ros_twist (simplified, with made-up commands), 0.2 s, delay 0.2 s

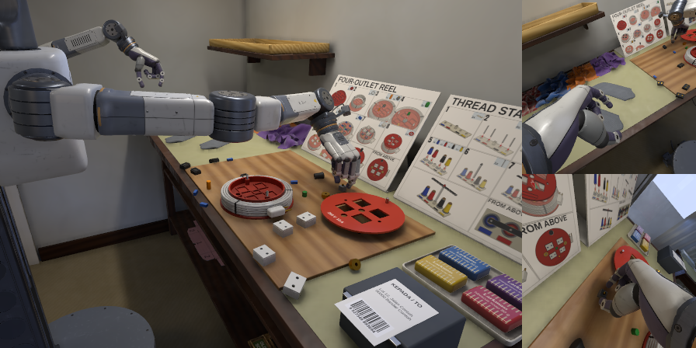R 721 -348 836, 0 0 -100, 7 -100 0, 13, tips 15 27 124, 15 66 125, 7 44 74, -10 40 66, -22 39 60. L 422 360 1030, -10 -36 -93, -97 23 2, 27, tips 15 -14 124, 21 -77 125, 6 -34 76, -9 -32 67, -20 -34 61. Base. Camera 69 -959 1225, 49 78 -39, 85 -53 0

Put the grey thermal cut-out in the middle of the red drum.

right_twist: {linear: {x: -0.001, y: -0.001, z: -0.004}, angular: {x: 0.00, y: 0.00, z: 0.00}}
right_gripper: {position: 0.013}
right_thumb: {thumb_x: 0.000, thumb_y: 0.000, thumb_z: 0.000}
right_index: {index_x: 0.000, index_y: 0.000, index_z: 0.000}
right_middle: {middle_x: 0.000, middle_y: 0.000, middle_z: 0.000}
right_ring: {ring_x: 0.000, ring_y: 0.000, ring_z: 0.000}
right_little: {little_x: 0.000, little_y: 0.000, little_z: 0.000}
left_twist: {linear: {x: 0.000, y: 0.000, z: 0.000}, angular: {x: 0.00, y: 0.00, z: 0.00}}
left_gripper: {position: 0.027}
left_thumb: {thumb_x: 0.000, thumb_y: 0.000, thumb_z: 0.000}
left_index: {index_x: 0.000, index_y: 0.000, index_z: 0.000}
left_middle: {middle_x: 0.000, middle_y: 0.000, middle_z: 0.000}
left_ring: {ring_x: 0.000, ring_y: 0.000, ring_z: 0.000}
left_little: {little_x: 0.000, little_y: 0.000, little_z: 0.000}
cmd_vel: {linear: {x: 0.000, y: 0.000}, angular: {z: 0.00}}
